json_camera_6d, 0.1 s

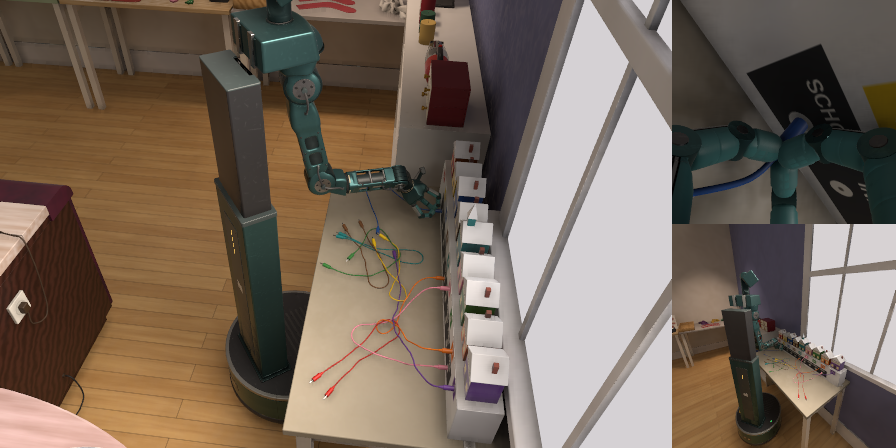R 355 -49 1930, 73 56 39, 23 33 -91, 1, tips 0 -10 138, 4 2 134, -10 6 138. Base. Camera 1309, 2 -74 -67
{"arm": {"position": [0.355, -0.049, 1.930], "rotation": [0.642, -0.759, -0.112, 0.233, 0.332, -0.914], "gripper": 0.001, "thumb": [0.000, -0.010, 0.138], "index": [0.004, 0.002, 0.134], "middle": [-0.010, 0.006, 0.138]}, "base": [0.000, 0.000, 0.000]}

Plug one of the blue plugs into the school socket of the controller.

{"arm": {"position": [0.376, -0.052, 1.923], "rotation": [0.625, -0.770, -0.125, 0.221, 0.328, -0.918], "gripper": 0.003, "thumb": [0.000, 0.006, 0.125], "index": [-0.010, -0.006, 0.121], "middle": [0.010, -0.006, 0.119]}, "base": [0.000, 0.000, 0.000]}
